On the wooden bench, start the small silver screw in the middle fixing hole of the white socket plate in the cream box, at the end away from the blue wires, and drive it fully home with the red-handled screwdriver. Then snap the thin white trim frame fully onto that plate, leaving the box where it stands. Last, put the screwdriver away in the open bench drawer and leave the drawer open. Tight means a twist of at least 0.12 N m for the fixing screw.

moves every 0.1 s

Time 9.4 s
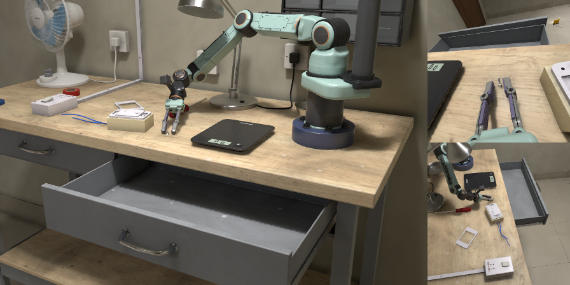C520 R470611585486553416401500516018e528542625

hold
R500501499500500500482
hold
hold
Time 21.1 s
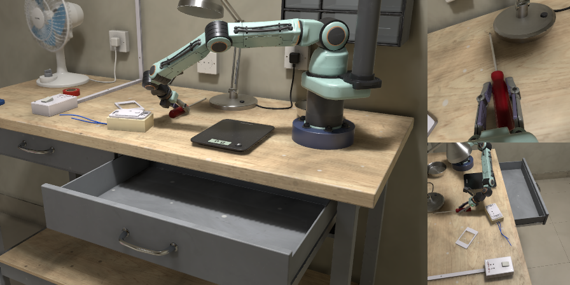C520 R476609634538562569588500452027e506543568

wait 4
R500495500
R500488500
R499478498500500504500
R498469496500500509500
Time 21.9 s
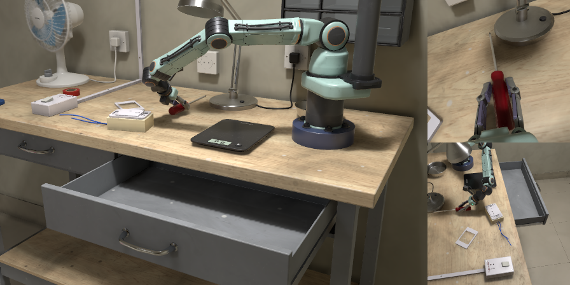C520 R476606634537562569588501452027e506541567

R497463492499500518500
R496459487499501528500
R494460481498500539500
R492461475497499548500e531417486
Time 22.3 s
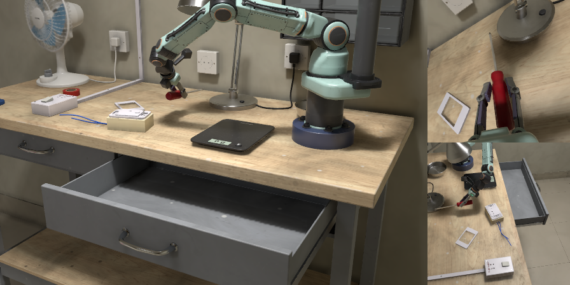C520 R474594630517571568584526452027e509523562

R488462468495496553500
R484462462493493554500
R480461456489488552500
R479461452486484549500
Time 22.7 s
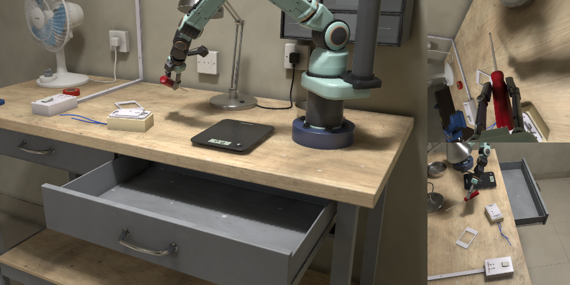C520 R469583619471573562562564454027e520501558

R481464452480484545500
R486470456475487541500
R495477466469495538500
R504485477464503536500
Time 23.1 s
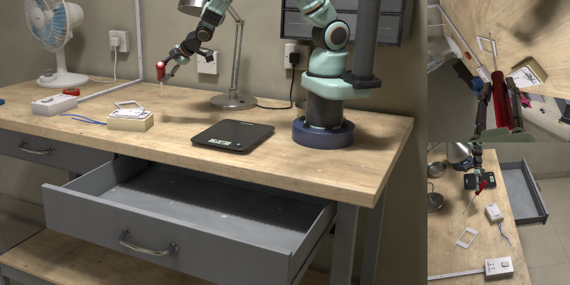C520 R465574606435565539537572442027e531488562

R514491489460511535500
R520496497458516535500
R524499504459521536500
R527502509460523536500
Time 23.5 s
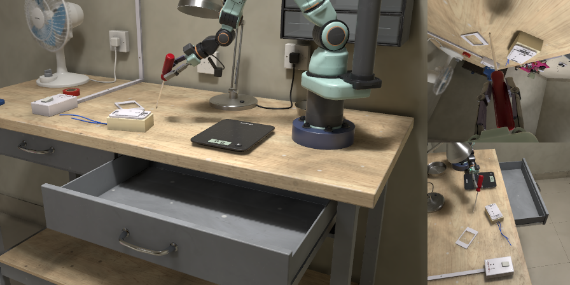C520 R471573605418551526502548412027e532486570

R527505511463524535500
R526507512466522532500
R521511510472519526500e472530518
R517516508479515519500e476529520
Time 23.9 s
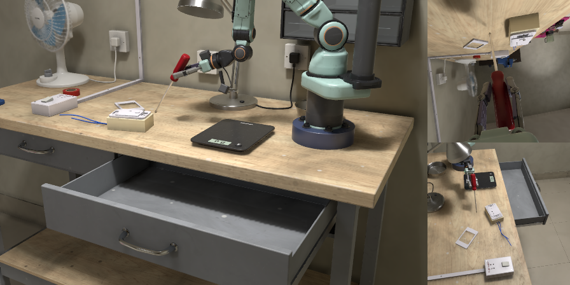C520 R479575608411533531471511405027e525492577

R512521505485510508500e489520535
R507520502491505500500e506507552
R503515500493502493500e521492553
R501508499494500488500e527482535
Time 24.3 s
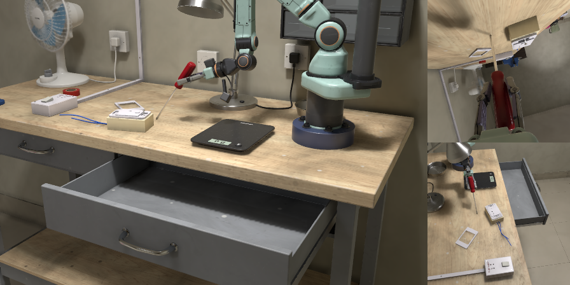C520 R481581609412535533465500406028e524497589

R501504499494500483500e529475513
R502502500493501479500
R504501501492501477500
R504501500492501476500
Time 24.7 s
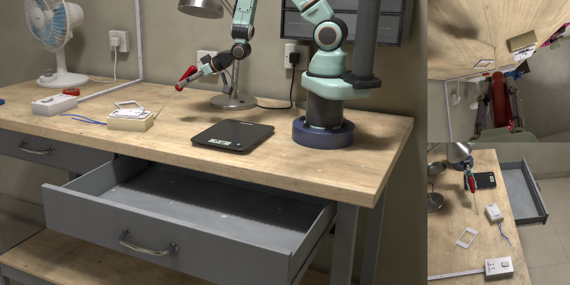C520 R482582608421554529465500406028e532489592

R504501499492500478500
R503501499493500480500
R503501499494500484500
R502501499495500488500
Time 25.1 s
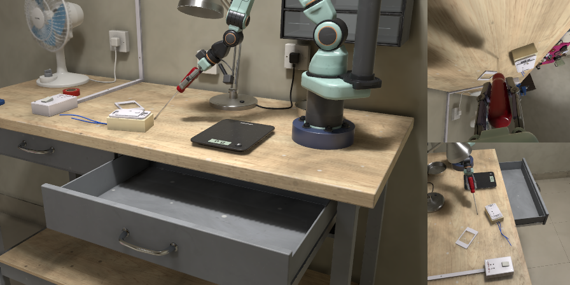C520 R482582608434571525465500406027e538484589

R501500499497500492500
hold
hold
R500500500
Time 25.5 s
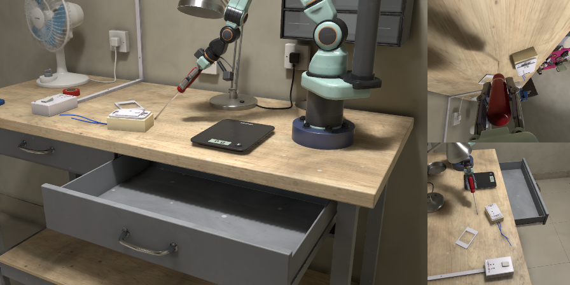C520 R483582608437574524465500406027e540483589

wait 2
R500495500
R499489499500501500500
R494479495500503500500
R488471489500506500500
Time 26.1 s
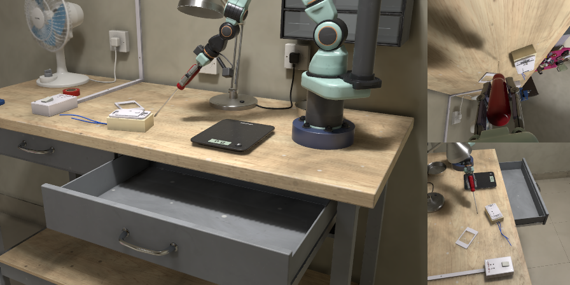C520 R482579607438575524464500407027e541481588

R479463481499509500500
R472458475498512499500
R466454472495513497500
R463454471491512494500
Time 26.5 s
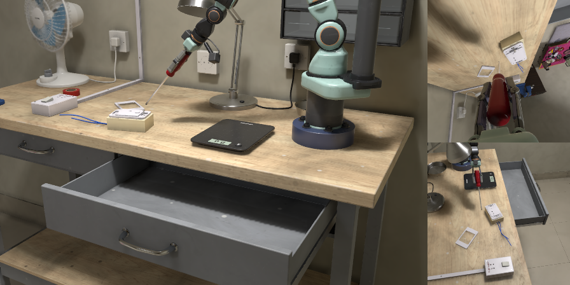C520 R474567601443576529453499412027e546477580

R465456476485507490500
R468459482481501486500
R473464491479493481500
R477470497480486478500
